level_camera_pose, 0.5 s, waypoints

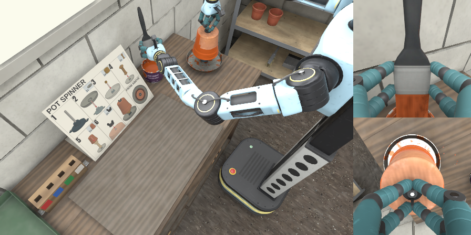R 148 701 950, 0 100 0, -86 0 -50, 0, tips 18 -6 131, 19 8 131, -19 7 130, -19 -7 130. L -139 739 872, -44 24 86, 89 -2 46, 44, tips 19 30 131, 19 -30 131, -19 -30 130, -19 30 131. Base. Camera 935, -1 85 53, 100 1 0
R537675488500600500414500450000t500500500i500500500m500500500r500500500 L465685468456524586589498546044t500500500i500500500m500500500r500500500 B500500500

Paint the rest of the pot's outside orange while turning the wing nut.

R537675487500600500423500564000t500522487i500466475m500470479r500532478 L477684465460523589580461546030t500477493i500537483m500536486r500463484 B500501500
